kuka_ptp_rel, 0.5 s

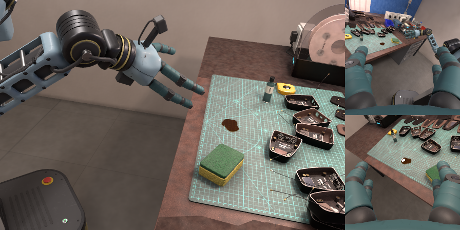R joints -42 23 68 137 78 -62 86, 356 -484 198, 88 0 -48, -13 -96 -24, 112, tips 19 -66 131, 19 66 131, -19 66 131, -19 -66 131. L joints 70 31 -33 71 -53 89 -121, 524 89 398, -16 -96 -21, -92 7 39, 112, tips 19 66 131, 19 -66 131, -19 -66 131, -19 66 131. Torso joints 640. Camera 20 -933 469, 49 67 -55, 83 -56 6

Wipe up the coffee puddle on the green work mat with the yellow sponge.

R: PTP_REL {A1 5.42, A2 24.64, A3 -11.94, A4 -12.63, A5 -15.84, A6 -19.81, A7 39.77}
L: PTP_REL {A1 -0.04, A2 0.06, A3 0.03, A4 0.12, A5 0.03, A6 -0.02, A7 0.04}
